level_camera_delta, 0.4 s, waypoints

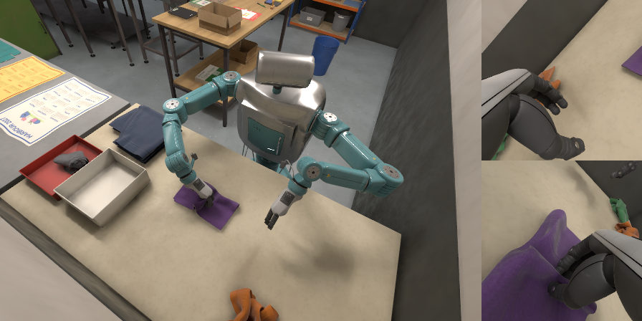R -89 866 455, 1 100 -1, 81 -1 -58, 8, tips 16 39 122, 20 60 124, 4 63 124. L 175 752 337, -5 100 -6, 61 8 79, 50, tips 15 -14 124, 21 -79 125, 4 -79 125. Base. Camera 1684, 6 79 61, 100 -7 0

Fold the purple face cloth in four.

R500503501500500500492t501516494i500489497m500494499 L500500500500500500499t500500500i500500500m500500500 B500500500
